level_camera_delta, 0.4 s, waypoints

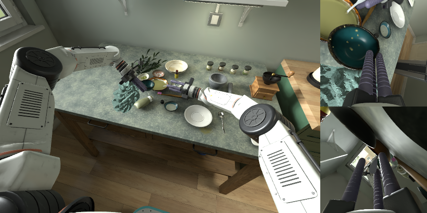R 64 599 689, -85 11 51, 10 99 -6, 40. L -90 570 623, 67 68 -30, 37 -65 -66, 10. Camera 650, 0 76 65, 100 0 0

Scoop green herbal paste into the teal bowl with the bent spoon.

R500500500 L500499500500500500490
